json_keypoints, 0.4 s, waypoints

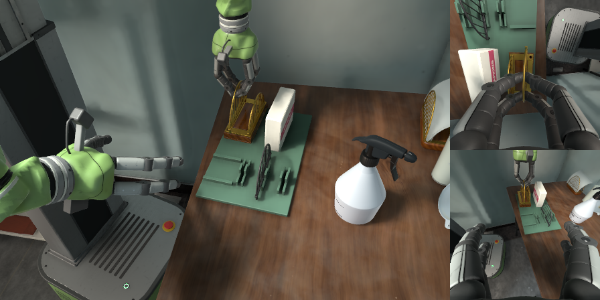R 405 -155 213, 8 82 -56, 99 -3 10, 126, tips 18 -74 147, 18 74 147, -18 74 147, -18 -74 147. L 417 185 132, 1 0 -100, -99 -13 -1, 0, tips 19 3 146, 18 -6 146, -18 -6 146, -18 3 146. Camera 755 -465 674, -36 60 -71, 89 46 -6
{"right": {"points": [395.9, -254.2, 280.8, 332.4, -153.5, 206.2, 477.8, -157.2, 220.7], "thumb": [18.4, -73.8, 146.7], "index": [18.4, 73.6, 146.7], "middle": [-18.4, 73.6, 146.7], "ring": [-18.4, -73.6, 146.7]}, "left": {"points": [415.9, 185.7, 252.1, 407.0, 183.8, 132.1, 426.9, 186.4, 132.2], "thumb": [19.1, 2.5, 145.8], "index": [18.4, -6.2, 146.4], "middle": [-18.4, -5.9, 145.5], "ring": [-18.4, 2.7, 145.7]}}

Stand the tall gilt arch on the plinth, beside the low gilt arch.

{"right": {"points": [395.0, -254.5, 281.0, 331.6, -153.8, 206.3, 476.9, -157.4, 221.0]}, "left": {"points": [415.2, 186.2, 248.5, 406.1, 184.6, 128.5, 425.9, 187.2, 128.6], "thumb": [18.1, -8.5, 139.8], "index": [18.4, 13.8, 135.4], "middle": [-18.4, 11.1, 136.5], "ring": [-18.4, -15.3, 135.7]}}
